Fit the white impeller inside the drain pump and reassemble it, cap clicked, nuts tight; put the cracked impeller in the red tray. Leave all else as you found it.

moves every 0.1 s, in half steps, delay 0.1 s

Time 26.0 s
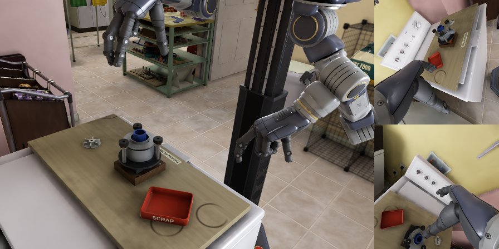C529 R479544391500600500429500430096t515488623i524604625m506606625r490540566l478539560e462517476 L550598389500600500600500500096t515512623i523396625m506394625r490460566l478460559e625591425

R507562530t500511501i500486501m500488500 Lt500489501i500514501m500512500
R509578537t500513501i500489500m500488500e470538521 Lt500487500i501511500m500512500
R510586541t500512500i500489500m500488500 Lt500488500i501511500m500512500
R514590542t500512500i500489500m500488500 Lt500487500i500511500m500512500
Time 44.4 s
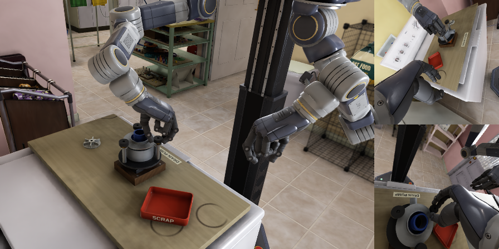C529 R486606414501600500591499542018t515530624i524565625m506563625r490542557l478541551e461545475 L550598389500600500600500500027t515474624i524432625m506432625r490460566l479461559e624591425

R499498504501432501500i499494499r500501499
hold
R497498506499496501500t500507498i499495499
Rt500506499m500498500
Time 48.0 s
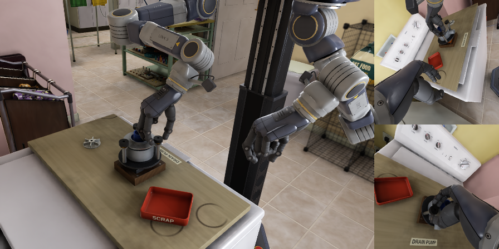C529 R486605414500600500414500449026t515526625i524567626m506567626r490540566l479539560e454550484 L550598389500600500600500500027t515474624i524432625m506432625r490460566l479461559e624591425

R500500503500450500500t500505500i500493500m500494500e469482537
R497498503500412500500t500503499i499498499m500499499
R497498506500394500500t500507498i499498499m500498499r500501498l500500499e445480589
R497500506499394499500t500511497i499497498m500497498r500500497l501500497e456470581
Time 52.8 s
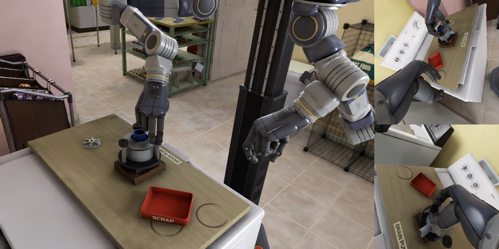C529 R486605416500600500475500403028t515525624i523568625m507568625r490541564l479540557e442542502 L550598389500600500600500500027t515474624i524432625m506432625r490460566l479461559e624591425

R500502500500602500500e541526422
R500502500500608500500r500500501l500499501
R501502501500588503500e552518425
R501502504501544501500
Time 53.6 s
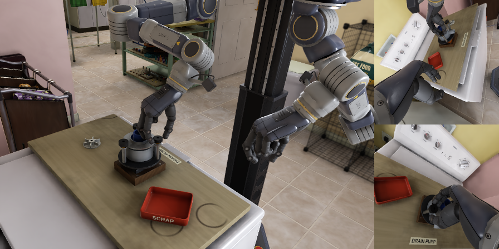C529 R486605415500600500414500450028t515525624i523568625m507568625r490541566l479539560e453547484 L550598389500600500600500500027t515474624i524432625m506432625r490460566l479461559e624591425

R501500501500496500500
R500500503500474500500t500505500i500496500m500495500
R499500504500434500500t500505500i500495500m500496500e459486555
R499500504500404500500t500501500i500499500m500499500e448478578
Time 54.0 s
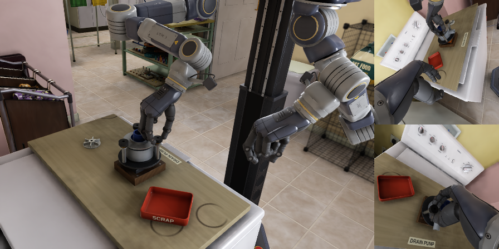C529 R486605415500600500428500430019t515529625i524564626m507563626r490541566l479539560e449546489 L550598389500600500600500500027t515474624i524432625m506432625r490460566l479461559e624591425

R500500506501392499500t500505498i500499499m500498498l500500499e449476588
R501500504501398499500t501510497i499496499m499496498r500500497l500500497e462464572
R501500504499416499500i499495498m499495498e478454545
R501500504499430499500t500508498i499494498r500500497l501500497
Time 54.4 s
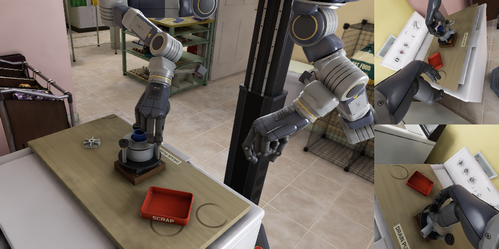C529 R486605415500600501494501400018t516531624i524565625m506563625r490541563l479539557e441538504 L550598389500600500600500500027t515474624i524432625m506432625r490460566l479461559e624591425

R500498503500434500500r500500497l501501498
R500498503500436500500l501501498
R500498503500438497500r500500497l500500498
R500500503500438497500e503538500
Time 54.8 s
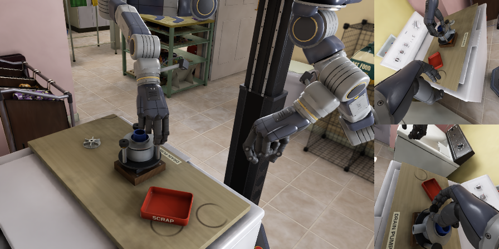C529 R486605415499600501536501407018t515531624i524565625m506563625r490541561l479540555e440536506 L550598389500600500600500500027t515474624i524432625m506432625r490460566l479461559e625591424

R500500503500432500500t499505499i500496499m500497499r500501497l500500498e508536486
R501498504499422501500l500501498
R501498504500414500500t499506498i499495499m500496499e524536453
R500500506500404500500t500505498i499496499r499501499l500501499
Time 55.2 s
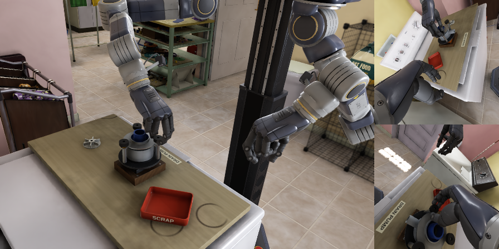C529 R486605415500600501584500446018t514531624i524565625m506563625r490541558l479541552e444546501 L550598389500600500600500500027t515474624i524432625m506432625r490460566l479461559e624591425

R500500506500394500500e548506412
R500500506500390500500
R499498504500390500500t502506499e576484398
R497500506500392500500
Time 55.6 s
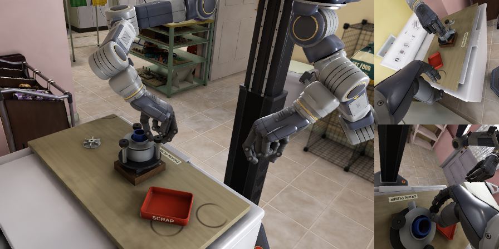C529 R486605415501600500597499525018t514530624i523564625m506563625r490542557l478541552e456546480 L550598389500600500600500500027t515474624i524432625m506432625r490460566l479461559e624591425

R499498507500400503500t502508498r500501499
R499498507501438501500t501506499i500498500m501497499
R499498507500478500500t501507499i500497500
Rt501509498m500497499
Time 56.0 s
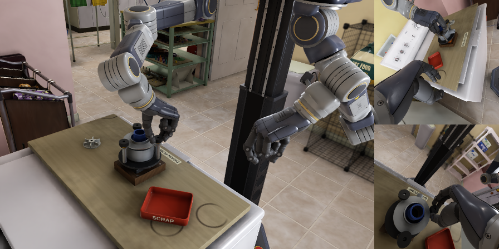C529 R487605415501600500574499567019t515529624i524564625m506562625r490543556l478541552e468544469 L550598389500600500600500500027t515474624i524432625m506432625r490460566l479461559e624591425

Rt501510497i499497499m500496498l500501499
Rt501508498m500497499
R497500506501502501500t501502500i500499500m500499500l500499500
R497500506501512501500t501499500i501501500m500501500l500499501e496492501
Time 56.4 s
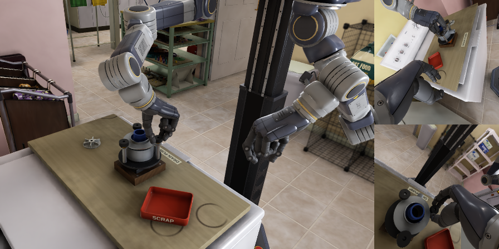C529 R486605415501600500574499567019t514529624i523563625m506563625r490543556l478542551e468544469 L550598389500600500600500500027t515474624i524432625m506432625r490460566l479461559e624591425

R497498506499550501500t501498500i500502500m500502500
R497498506499590501500t501497500i500504500m500503500
R497496506499608499500t500496500i500504500m500503500
R499494504499612499500t500497500e421514602
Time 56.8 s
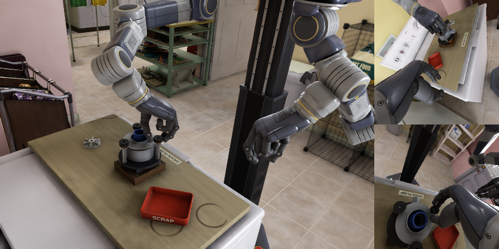C529 R486605415499600500598501518026t514526624i524567625m506567626r490543556l478541552e455547482 L550598389500600500600500500027t515474624i524432625m506432625r490460566l479461559e624591425

R500494503499612499500i500501500m500501499
R500494503499610499500e447498596
R501494501499600499500e459474578
R501494504499590499500r500499501l501500501e471450555
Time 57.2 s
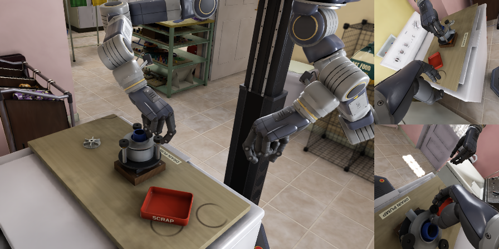C529 R486604415499600501581501442028t514524624i524568625m506568625r490543556l478541552e443544501 L550598389500600500600500500027t515474624i524432625m506432625r490460566l479461559e624591425

R501496504499580499500t501500500r500498503l500500503
R501498501497568500500r500497503l500500503e493436513
R501498501499560499500r500498503
R501498504499558499500r500500502l501500501e504454493
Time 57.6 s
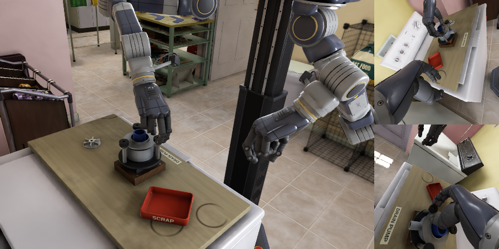C529 R486604415499600501540501408029t515524624i524568625m506568625r490540560l478541555e441530505 L550598389500600500600500500027t515474624i524432625m506432625r490460566l479461559e624591425

R504500504499560499500t500501500r500500502l501500501e501496496
R503502503499562499500e499542496
R501500501500566500500r500500502l500500502e501572493
R499498501500572500500r500500502e511578480
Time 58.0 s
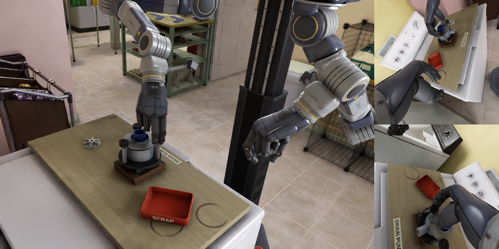C529 R486605416500600501494501400028t515525624i524568625m506568625r490540562l478541556e441537504 L550598389500600500600500500027t515474624i524432625m506432625r490460566l479461559e624591425

R499500501500586500500r500500502
R500502500499600501500r500500502l500499501
R501504501500608503500r500500502e552528411
R501502501501598501500
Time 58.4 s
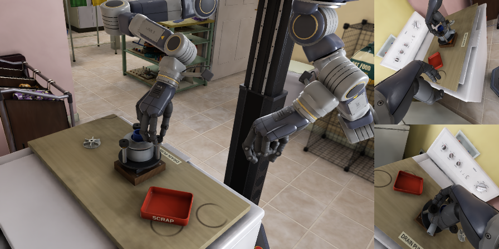C529 R486605415501600500430500429028t515525624i524568625m506568625r490540565l478540558e449547490 L550598389500600500600500500027t515474624i524432625m506432625r490460566l479461559e624591425

R503500503501558501500l501500501
R500500506501520501500r500500501
Rl501500501
R499500504500500500500l500499501
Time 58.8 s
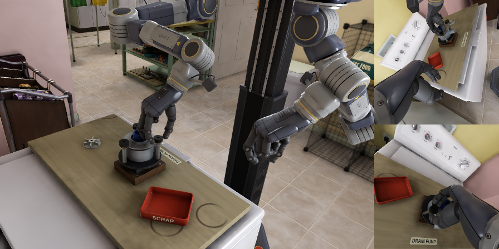C529 R486605415500600500414500450028t515525624i524568625m506568625r490540566l479540559e453549484 L550598389500600500600500500027t515474624i524432625m506432625r490460566l479461559e624591425

Rt500505500i500496500m500496500l500499501
R501500501500498500500m500496501
R501500501500486500500t500505500i500495500m500496501e490492510
R500500503500446500500t500499500i500495500m500495500
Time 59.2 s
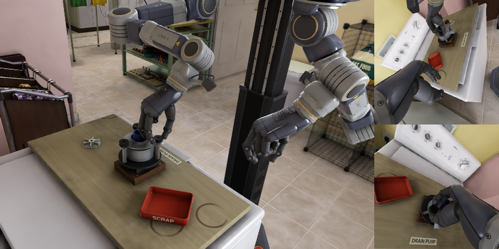C529 R486605415500600500416500446021t515529625i524565625m506564626r490540566l479539560e453548485 L550598389500600500600500500027t515474624i524432625m506432625r490460566l479461559e624591425

R499498504500408500500t501503499i500499499m500499499e447478577
R497498506500394500500t501508498i499499499m500498499r500501498l500500498e447474588
R500500506500396500500t500511497i499497499m500498498r500500497l501500497e459464575
R501498504499410499500i499495499r500500497e473454552
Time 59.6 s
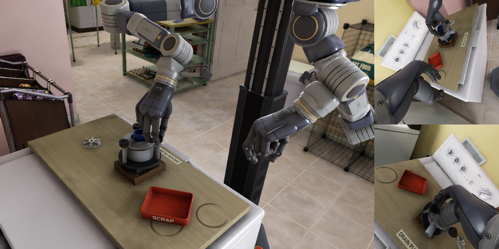C529 R486606415499600501475500403018t516531624i524565625m506563625r490540564l479539558e443542501 L550598389500600500600500500027t515474624i524432625m506432625r490460566l479461559e624591425

R500498503500424497500i499493498m500496498r500500497l501501497
R500498503501430499500t499506498r500500497
R500498503500434500500r500500497l500500498
R500498503499436499500r500500497l500500498
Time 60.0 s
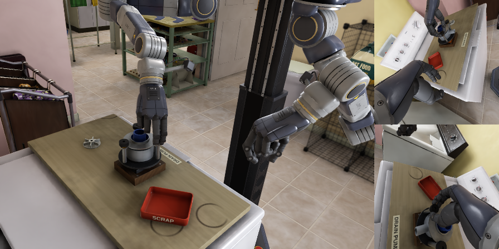C529 R486606415499600501529501404018t515531624i524565625m506564625r490540561l479540555e440538507 L550598389500600500600500500027t515474624i524432625m506432625r490460566l479461559e624591424

R500498503499436499500
R499498504500432500500t500507499r500501497l500501498e508534486
R501498504500426500500
R501498504501422499500e521530459
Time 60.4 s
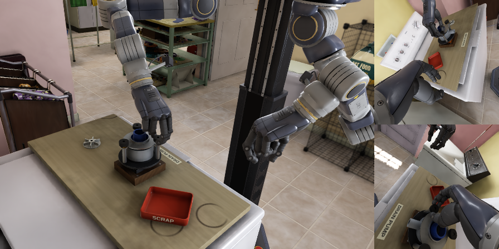C529 R486605415499600500567501426018t515531624i524565625m506563625r490540558l479540553e441543506 L550598389500600500600500500027t515474624i524432625m506432625r490460566l479461559e624591425

R501500504501412499500r500501499l500501499
R501500504500400500500e543508414
R500500506500392500500
R500498506500390500500t501508498i500495499r499501499e572486394
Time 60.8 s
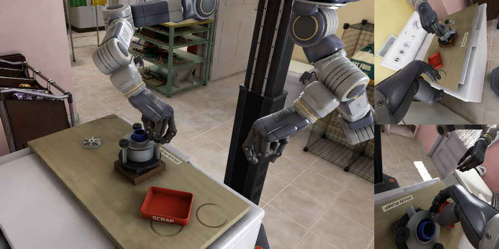C529 R486605415500600500600500497018t514531624i523564625m506564625r490541557l478542551e451548487 L550598389500600500600500500027t515474624i524432625m506432625r490460566l479461559e624591425

R500498506500390500500
R500498506500392500500
R499498507500424500500
R499498507
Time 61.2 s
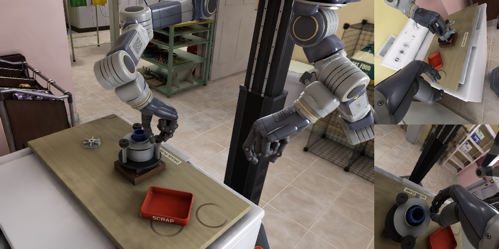C529 R487605415501600500576499565018t514530624i524563625m506563625r490542556l478542551e468545469 L550598389500600500600500500027t515474624i524432625m506432625r490460566l479461559e624591425

R499498507500494503500
Rt502509497m500497499r500501500
R499498507500500500500i499497499
R499498507500502500500t501504499i500499500m500499500e500494497
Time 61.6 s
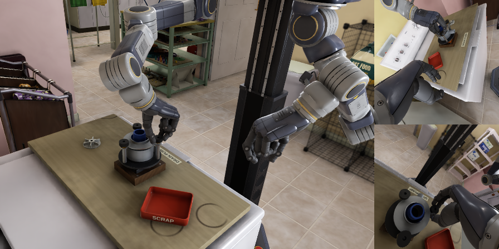C529 R486605415500600500574500567018t514530624i524563625m506563625r490543556l478542551e469544469 L550598389500600500600500500027t515474624i524432625m506432625r490460566l479461559e624591425

R499498507500506500500t500500501i500501500m500501500r500499500
R497498506500538500500t500499500i500502500m500502500
R497498506499580501500t500498500i500503500m500503500e431514561
R497496506499604501500t501497500i500504500m500503500
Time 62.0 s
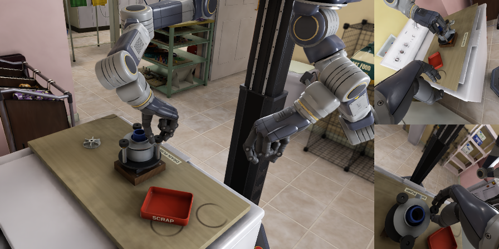C529 R486605415499600500590500543022t513528624i524565625m506565625r490542556l478542551e461545475 L550598389500600500600500500027t515474624i524432625m506432625r490460566l479461559e624591425

R497494506499610499500i500502500e420516595
R500494503499610499500
R501496504500610500500e444502599
R503496503499602499500e457486584
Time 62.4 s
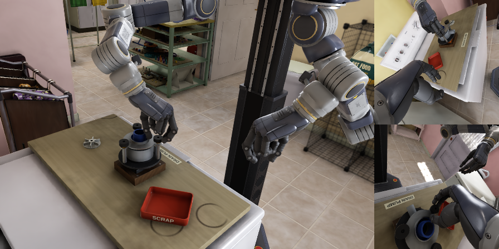C529 R486605415499600501593501462027t514526625i524567625m506568625r490542556l478542551e446547496 L550598389500600500600500500027t515474624i524432625m506432625r490460566l479461559e624591425

R501494501497592497500e468460561
R500496503497582500500
R500498503499570501500r500499502l500499501e489438520
R503500503499562499500i500501500l500499503
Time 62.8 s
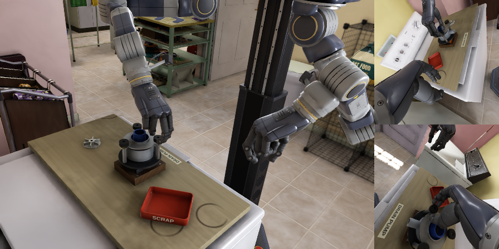C529 R486604415499600500553501415027t514525625i524567625m506567625r490541557l478541552e441536506 L550598389500600500600500500027t515474624i524432625m506432625r490460566l479461559e624591425

R501500504499560499500
R501500504501558499500r500500502l501499502e504482490
R503500503501562499500l501499502e501536496 Le501500496
R501502501499568499500r500500502e501566496
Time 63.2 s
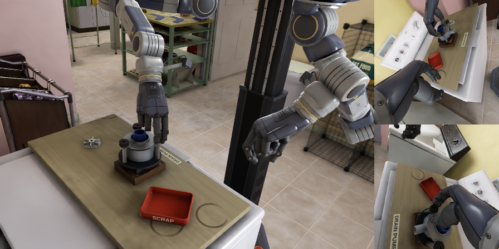C529 R487605416500600501511501401027t514525625i524568625m506568625r490541560l478540555e441532505 L550598389500600500600500500027t515474624i524432625m506432625r490460566l479461559e624591425

R499500501497572500500r500500502 Le503498497
R499500501499584501500r500500502l500500501
R500500500501598501500t501500500m500501500r500500502l500500502e535532428
R501500501500606500500r500500502e549526414
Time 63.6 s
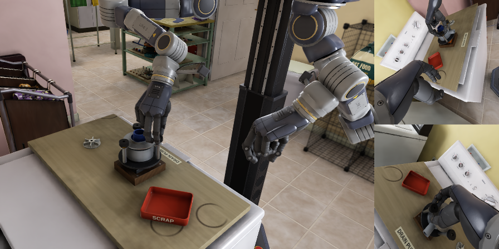C529 R486605416501600500449500414028t514525625i524568625m506568625r490540562l478540557e445542496 L550598389500600500600500500027t515474624i524432625m506432625r490460566l479461559e625591425

R501502501499604501500r500500502l501500502
R500502503500568503500r500500502e541512442
R501502504501526501500r500500502
Rr500500502l500500501
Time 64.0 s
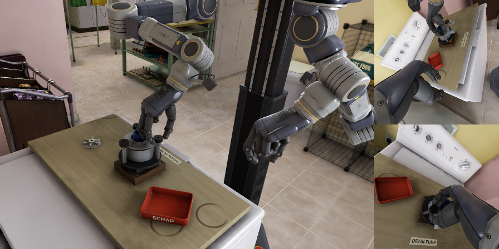C529 R486605415500600499414499450028t515525625i524568625m506568625r490540565l479540558e453545484 L550598389500600500600500500027t515474624i524432625m506432625r490460566l479461559e625591424

hold
hold
hold
hold
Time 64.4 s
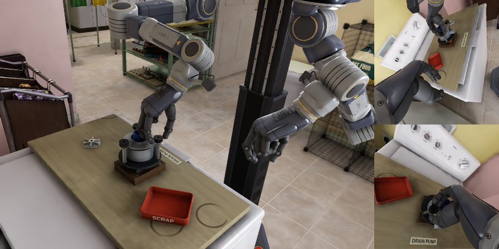C529 R486605415500600499414500450028t515525625i524568625m506568625r490540566l479539559e453545483 L550598389500600500600500500027t515474624i524432625m506432625r490460566l479461559e625591424

R499500501
hold
hold
R500500503500498500500t500505499i500497500m500498500
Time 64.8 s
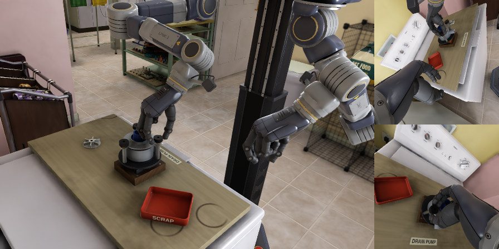C529 R486605415500600500414500449028t515525625i524568625m506568625r490540566l479539559e453545483 L550598389500600500600500500027t515474624i524432625m506432625r490460566l479461559e625591424

R500500503500490500500t500506499i500496500m500496500
R500498503500452500500t500505500i500496500
R499498501500412500500t500499500i500496500m500496500e449482574
R497498503500396500500i500496500m500496500e449472582
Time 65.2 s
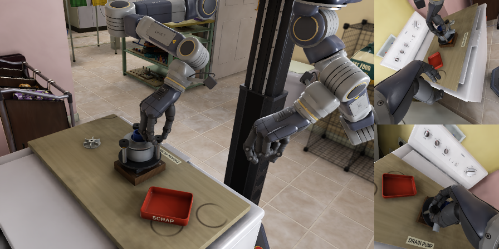C529 R487606415500600500437500423020t516528625i524563625m506564625r490540566l479540559e448544491 L550598389500600500600500500027t515474624i524432625m506432625r490460566l479461559e625591425

R499498504500396500500t500504499i499500500m499500500e459468575
R501498504499408499500t500510498i499498499m500500499r500500498l500500498e473460555
R501498504499424499500t500511497i499496498m500498498r500500497
R501498501499432499500t500508498i499494498m500496499r500500497l501500497
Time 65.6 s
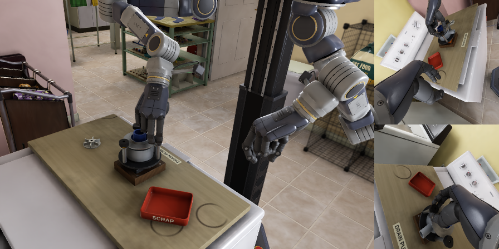C529 R486606415500600501500501400018t515531624i524565625m506563624r490540564l478540558e441536504 L550598389500600500600500500027t515474624i524432625m506432625r490460566l479461559e625591425

R501498501500436500500i499493498r500500497
R501498501500438500500i499494499r500500497l501501498
R500498503499438499500t501506499i499495499m500498499r500500497l501501498
R500498503499436499500r500500497l500500498e504540496
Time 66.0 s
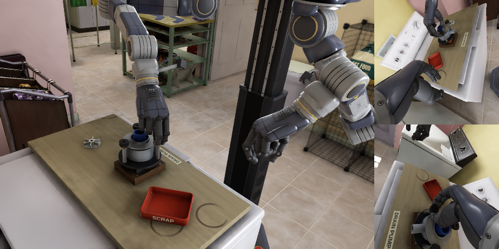C529 R486606415500600500546500411018t515530624i524564625m506562625r490540560l479540555e440539506 L550598389500600500600500500027t515474624i524432625m506432625r490460566l479461559e625591425

R500498503500428500500t501508498m500498499l500500498
R503498503500420500500t501506498r500501498l500500498e520540460
R503498503500412500500l500501498
R501498504500400500500t501507498e541516422
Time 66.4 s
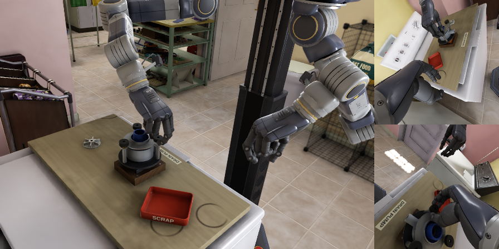C529 R486606415500600501583500445018t515530624i523565625m506563625r490541558l479540553e443545502 L550598389500600500600500500027t515474624i524432625m506432625r490460566l479461559e625591425

R501498504500392500500t500506499r499501499
R500500503499390501500e569488396
R500500503499390501500t501507498r500501499
R500498503500392500500t502508498m500497499r500501499
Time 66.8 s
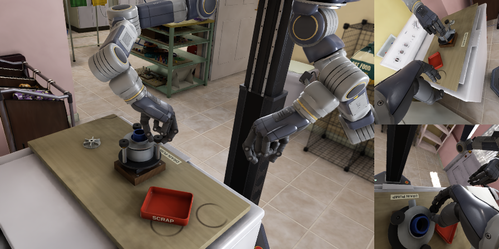C529 R486606414500600500595500533018t515530624i523564625m506563624r490542557l478541552e459545477 L550598389500600500600500500027t515474624i524432625m506432625r490460566l479461559e625591425

R499498504501412501500t502509498i500494498
R499498504501456501500l500501499
R497498506t501509498r500501499
R497498506499498501500t500505499i499496499m500499500
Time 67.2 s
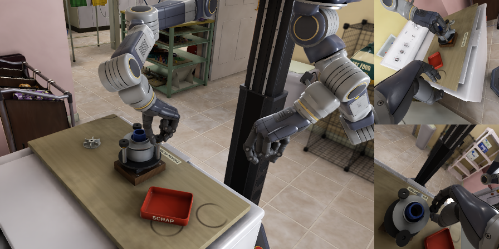C529 R487605414501600501574499567018t515530624i524564625m506562624r490543556l478542551e470544468 L550598389500600500600500500027t515474624i524432625m506432625r490460566l479461559e625591425

Rr500500501l500500501
hold
R499500504500502500500t501503499i500498499r500500501
R499500504500504500500t501500500i500499500m500499500r500500499l500500499
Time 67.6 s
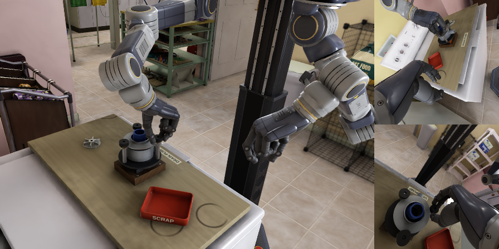C529 R487605414500600500574500567019t514530624i524564625m506563625r490543557l478542552e469544468 L550598389500600500600500500027t515474624i524432625m506432625r490460566l479461559e625591425

R499500504500524500500t500499500i500501500m500501500e482496510
R499498504500562500500t500497500i500503500m500503500
R497496506499590501500t500497500i500503500m500504500
R499494507500600500500e418516591
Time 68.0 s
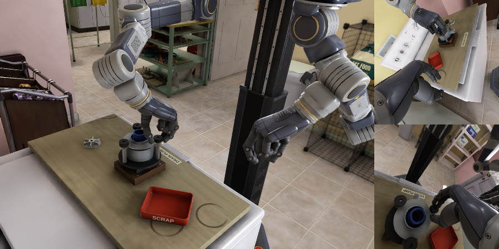C529 R486605414499600500595501532024t514527624i524567625m506566625r490543556l478542551e459545477 L550598389500600500600500500027t515474624i524432625m506432625r490460566l479461559e625591425

R500494506499600499500m500502500r500499502l501498502
R503494503499600499500l501498503e441508591
R503494503499602499500t502498500e449494588
R503494503497602500500r500500502
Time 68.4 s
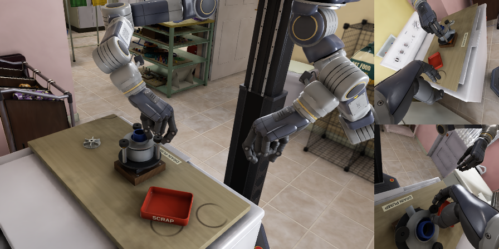C529 R486605415499600501590501457027t514526624i524568625m506568625r490542558l478540553e445546497 L550598389500600500600500500027t515474624i524432625m506432625r490460566l479461559e625591425

R501496504497594500500l501499502e471448555
R501498504499576499500r500497504l501498503
R500500503499564499500m500501500r500497504e496434507
R501500501499560499500l500500502
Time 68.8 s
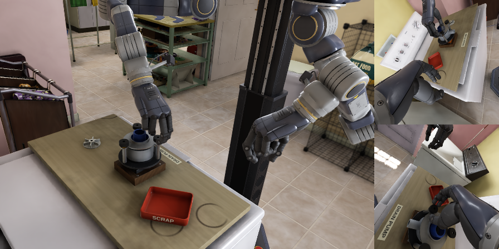C529 R486605415499600501550501413027t515525624i524568625m506568625r490539562l479538556e441533505 L550598389500600500600500500027t515474624i524432625m506432625r490460566l479461559e625591425

R503498503499558499500r500500502l500500502e507442490
R504500504499556499500e506486489
R503502503500556500500r500501501l500500502e499532496
R501502501500564500500r500501501e500574492 Le500504494
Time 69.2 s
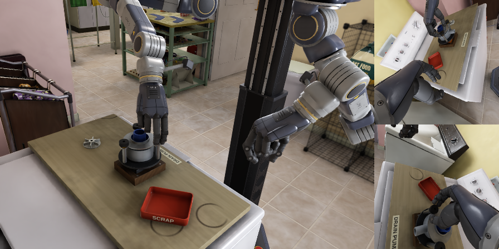C529 R486605415500600500509500400028t515525624i524568625m506569625r490539564l479538558e441529503 L550598389500600500600500500027t515474624i524432625m506432625r490460566l479461559e625591425

R499500501500580500500r500501501e508578477
R497498500500594500500r500501501l500501501
R500500500499600501500e536534429
R501502501499586501500r500500501
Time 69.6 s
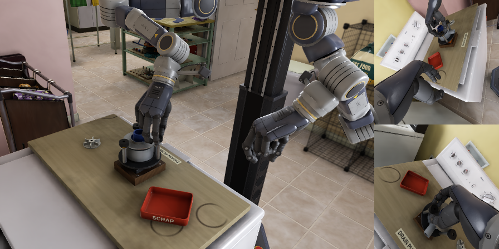C529 R486605415501600500445500416028t515525624i524568625m506569625r490540565l478539560e446542494 L550598389500600500600500500027t515474624i524432625m506432625r490460566l479461559e624591425

R501500501499546501500e525510460
R501500504501514501500
R497500506
hold
